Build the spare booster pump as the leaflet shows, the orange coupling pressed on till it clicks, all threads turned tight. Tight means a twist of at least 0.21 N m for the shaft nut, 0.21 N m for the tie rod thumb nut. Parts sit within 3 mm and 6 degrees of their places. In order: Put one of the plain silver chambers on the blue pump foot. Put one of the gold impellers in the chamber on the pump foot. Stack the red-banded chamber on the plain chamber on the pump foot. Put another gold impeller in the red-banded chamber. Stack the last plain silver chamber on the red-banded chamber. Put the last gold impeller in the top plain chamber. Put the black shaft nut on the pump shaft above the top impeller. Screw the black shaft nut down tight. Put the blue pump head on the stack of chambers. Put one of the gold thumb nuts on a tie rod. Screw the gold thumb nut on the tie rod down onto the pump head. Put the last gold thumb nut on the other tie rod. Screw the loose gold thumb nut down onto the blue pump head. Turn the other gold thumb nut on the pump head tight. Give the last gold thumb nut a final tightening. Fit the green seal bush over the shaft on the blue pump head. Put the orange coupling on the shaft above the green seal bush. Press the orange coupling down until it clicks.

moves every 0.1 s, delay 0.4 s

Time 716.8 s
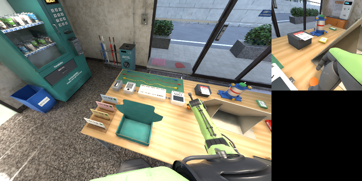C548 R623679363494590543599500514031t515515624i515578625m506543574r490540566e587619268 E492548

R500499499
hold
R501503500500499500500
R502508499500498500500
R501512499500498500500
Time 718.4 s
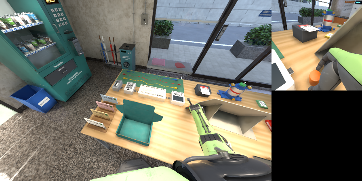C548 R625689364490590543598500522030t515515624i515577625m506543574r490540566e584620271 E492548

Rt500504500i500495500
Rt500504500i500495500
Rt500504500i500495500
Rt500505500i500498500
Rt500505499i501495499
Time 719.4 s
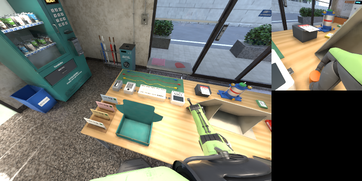C548 R625689363490590543598500522015t515525624i515567625m506543573r490540566e584620271 E492548

Rm500500497
Rm500500497r500500497
R498494500500501500500
R496483500500503500500m500500497r500501497
R493470499500506500500
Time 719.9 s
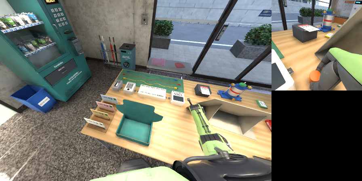C548 R625689363490590543598500522014t515525624i515566625m507544568r490541561e584620271 E492548

R488459497500509500500
R486452499500511500500m500501498r500501499
R488449503500511500500
R492448508500511500500
R497448514500510500500
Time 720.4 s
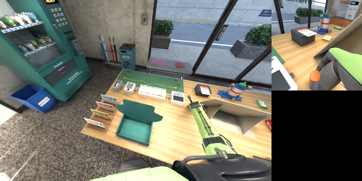C548 R622677363494590544599500513014t515525624i515566625m507544564r490541557e588619266 E492548

R503449519499507500500
R507451523499505500500
R510453525500502500500
R511453525
R511453525500498500500
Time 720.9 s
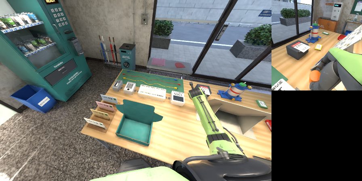C548 R620649368503590544600500495015t515525624i515566625m507545563r490542557e590614274 E492548

R512453525500496500500
R512454525500494499500
R511455524501493499500
R509461520501493499500
R507471515500494500500
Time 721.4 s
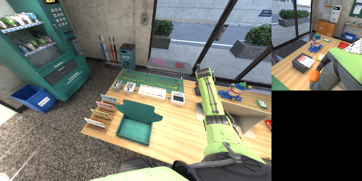C548 R625623382501590543600501496015t515525624i515566625m507545563r490542557e588601291 E492548

R505483509500496500500
R502493503
hold
hold
hold
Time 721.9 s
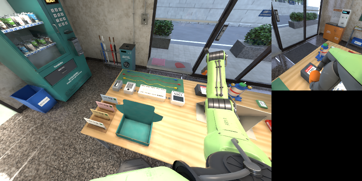C548 R630605392496590543600500508015t515525624i515566625m507545563r490542557e587588302 E492548

B500500502
B500500507
B500500514
B500500522
R498499501 B500500530
B500500537
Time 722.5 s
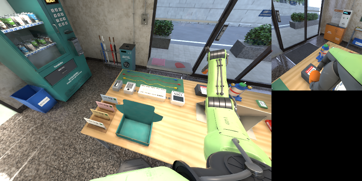C548 R630605392497590544600500508015t515525624i515566625m507545563r490542557e586588302 E492548

R498500501 B500500544
B500500549
B500500555
R499499500 B501500560
R498499500 B501500566
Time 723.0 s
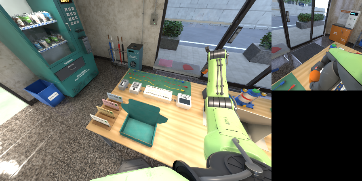C548 R630605392496590544600500508015t515525624i515566625m507545563r490542557e585588304 E492548

B501500571
B500500574
B500500577
B501500579
R499499500 B501500581
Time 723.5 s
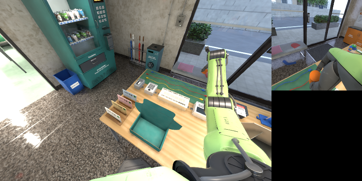C548 R629605392496590544600500508015t515525624i515566625m507545563r490542557e584589304 E492548

R499500501500500500500 B501500582
B501500583
B501500583
B501500582
B501499580
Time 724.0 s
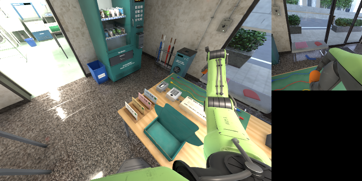C548 R629605392496590544600500508015t515525624i515566625m507545563r490542557e583589305 E492548

B501499578
B501499575
B501499571
B501499567
B501499562
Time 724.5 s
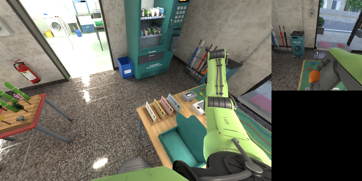C548 R629605392496590544600500508015t515525624i515566625m507545563r490542557e584589304 E492548

B501499557
B500499551
R501499499 B500499545
R501499499 B501499537
B501499530
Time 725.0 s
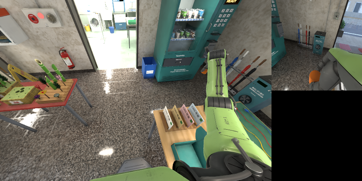C548 R629605392496590544600500508015t515525624i515566625m507545563r490542557e585589304 E492548

R501500500 B501499524
B501499517
R501500499 B501499509
B499499503
B495499498
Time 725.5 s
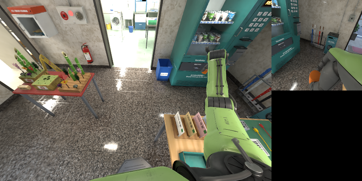C548 R629605392496590544600500508015t515525624i515566625m507545563r490542557e586588302 E492548

B490499495
B484499490
B478500485
R500498498 B472500480
B466500478
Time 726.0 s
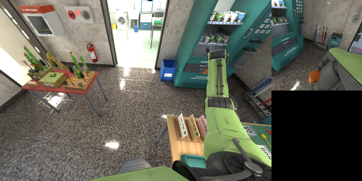C549 R630605392497590543600500508015t515525624i515566625m507545563r490542557e587588300 E492548

R501499498 B461501475
B457501472
B453502472
B448502472
B443503471
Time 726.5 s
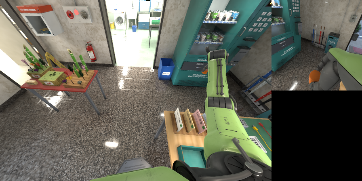C549 R630605392496590543600500508015t515525624i515566625m507545563r490542557e588588298 E492548

R500498498 B440503471
B437503472
B434504473
R499499499500500500500 B432504472
B430504474
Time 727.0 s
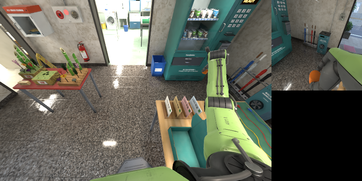C549 R630605392497590543600500508015t515525624i515566625m507545563r490542557e588588297 E492548

R499499499 B429504475
B428504475
B427503477
B427503478
B427503476
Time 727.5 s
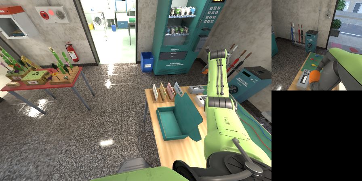C549 R630605392497590543600500508015t515525624i515566625m507545563r490542557e588588297 E492548

B428503475
B430503477
B432503477
B434502479
B437502481
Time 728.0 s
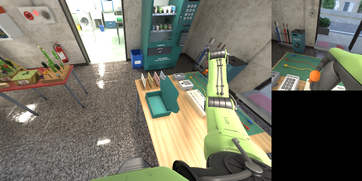C548 R630605392497590543600500508015t515525624i515566625m507545563r490542557e588588297 E492548

B440502481
B443502482
R499500501 B447501484
B452501486
B456501488
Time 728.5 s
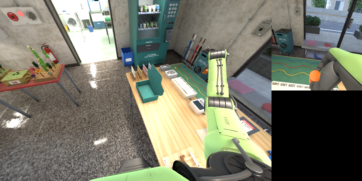C548 R630605392497590544600500508015t515525624i515566625m507545563r490542557e588588298 E492548

B461501490
Rt503521494i503480494r500501499 B466500492
B471500494
B476500495
B482500496
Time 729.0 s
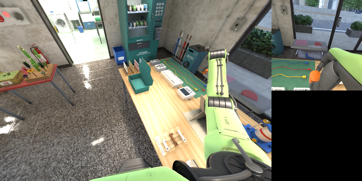C548 R630605392496590544600500508015t515525624i515566625m507545563r490542557e587588300 E492548

B488500497
B494500498
B500500496
B508500487
B516500473
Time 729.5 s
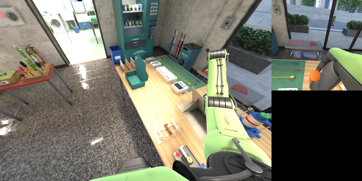C548 R630605392496590544600500508015t516525624i515566625m507545563r490543556e587588302 E492548

R501501501 B523499459
B530498447
R502501500 B536498439
R502501500 B541497433
B545496426
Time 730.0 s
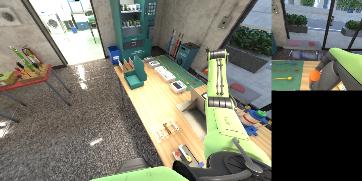C548 R630604392497590544600500508015t516525624i515566625m507545563r490543556e588588302 E492548

B548496422
B549496422
B549495423
B547496425
B545496432
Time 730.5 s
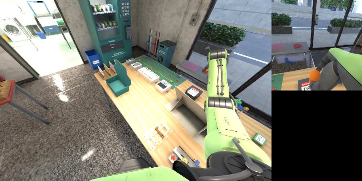C548 R631605392497590543600500507015t516525624i515566625m507545563r490543556e589588302 E492548

B541496438
B536497445
B529497457
R499499499 B523498468
R498498498 B515498479
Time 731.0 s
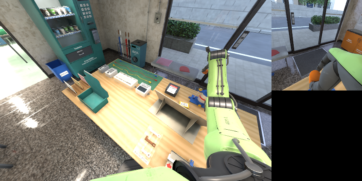C548 R630605392497590543600500508015t516525624i515566625m507545563r490543556e589588301 E492548

B507499491
R498499499
hold
hold
Rt501521494i504479493
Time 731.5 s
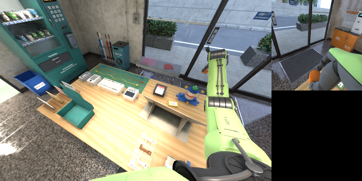C549 R630605392496590543600500508015t516525624i515566625m507545563r490543556e587588301 E492548

R500500500
hold
hold
hold
hold
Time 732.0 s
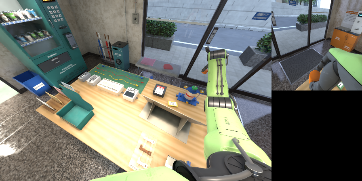C548 R630605392496590544600500508015t515525624i515566625m507545563r490543556e587588302 E492548

R500511500 B500500500
R500524500
R500536500
R500544500
R500548499t504521494
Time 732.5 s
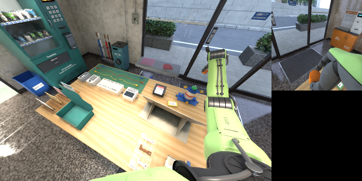C548 R630605392497590544600500508015t514526624i516566625m507545563r490543556e587589301 E492548

R500545499500498500500
R501535500
R500524500501498500500
R499512499
R500504499500500500500
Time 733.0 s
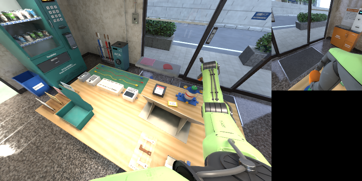C548 R630627392496590543600500508015t515526624i516566625m507545563r490543556e585597298 E492548

R500499500
hold
hold
hold
R500504498
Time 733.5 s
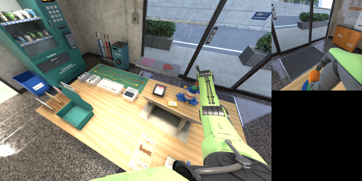C548 R630637392495590544599500510015t516525624i516566625m507545563r490543556e584599297 E492548

R501508497
R501509498499499500500
R500508500
R500508500500499500500
R500509500
R500510499500499500500
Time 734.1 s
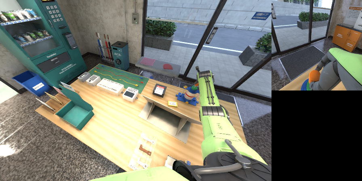C548 R631639391496590543599500510015t516525624i516566625m507545563r490543556e584599297 E492548

R500511499500499500500
R500511499
hold
hold
R500503500
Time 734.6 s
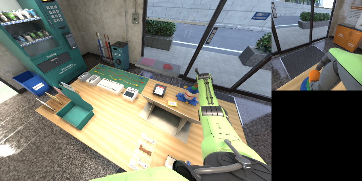C548 R631642392495590544599500512014t517526624i517566625m507545563r490543556e584600297 E492548

R500501500
hold
hold
Rt501511498i500489497
Rt500499500i500499500
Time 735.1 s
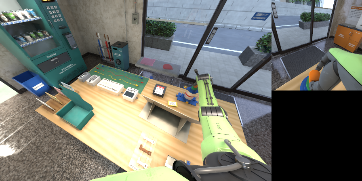C548 R631643392495590544599500512014t517526624i516566625m507545563r490543556e584600297 E492548

Rt500498500i500501500
Rt500498500i501503500
Rt500497500i501503500
Rt499492500i500509500m500499503r500499502
Rt499494500i499508500m500499506r500499505
Rm500500506r500499505
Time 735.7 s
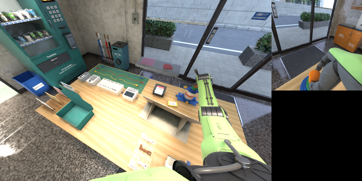C548 R631643391495590543599500512018t517523624i516568626m507545563r490543556e584600297 E492548

Rt499499500m500500506r500499505
Rm500500505r500499505
Rm500500504r500499504
Rr500499503
R500493499500501500500
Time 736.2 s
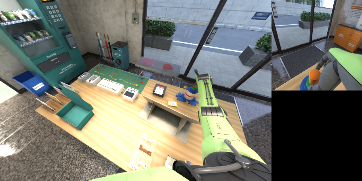C548 R631643391495590543599500512028t516517624i516577626m507544569r490542560e584600297 E492548

R500483499m500500501
R499480500498498498500i499500500
R499483501495493495500
R499489502493489493500
R499494502493487492500
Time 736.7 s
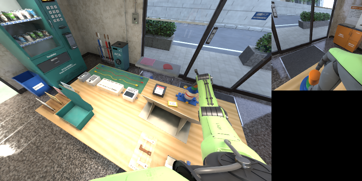C548 R631641391495590543599500511029t515516624i516577626m507544573r490540566e584600296 E492548

R498496502493487491500
R498497501494487491500
R498497501494487491500
R498497501494487490500
R499498501495487490500
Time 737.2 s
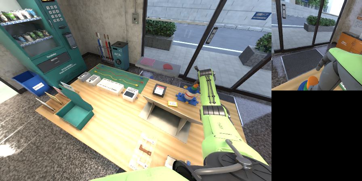C548 R631635391499594533595490529029t515516624i515577626m507544574r490540566e585598297 E492548

R499498501496488490500
R498497501497490492500
R498498500498493494500
R499499500499496496500
hold
